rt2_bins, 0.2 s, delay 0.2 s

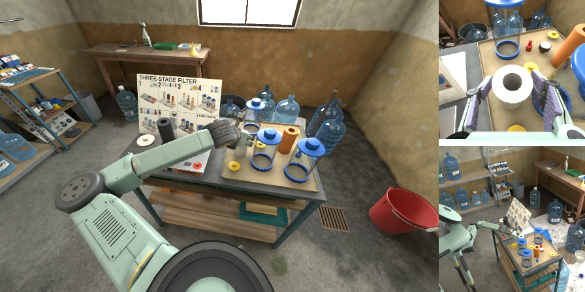R 732 -173 101, 61 -46 -65, -60 -80 0, 72. Camera 237 -10 557, 70 -9 -70, -12 -99 0

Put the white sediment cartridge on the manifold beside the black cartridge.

0 128 128 128 128 128 128 141
